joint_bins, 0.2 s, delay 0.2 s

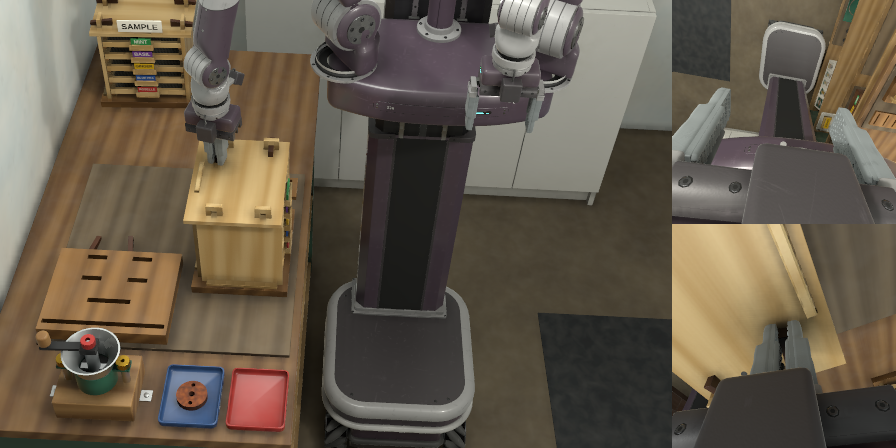R joints 58 17 30 120 -8 17 -36, 200 -426 233, -6 2 -100, -23 -97 0, 9. L joints -26 -15 19 126 0 50 26, 273 86 413, 0 0 -100, 0 -100 0, 94. Torso joints 901. Base. Camera 1536 -192 1457, -69 0 -72, -3 100 3

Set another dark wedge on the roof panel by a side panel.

125 124 130 134 122 123 112 1 128 128 128 128 128 128 128 255 128 128 128 128
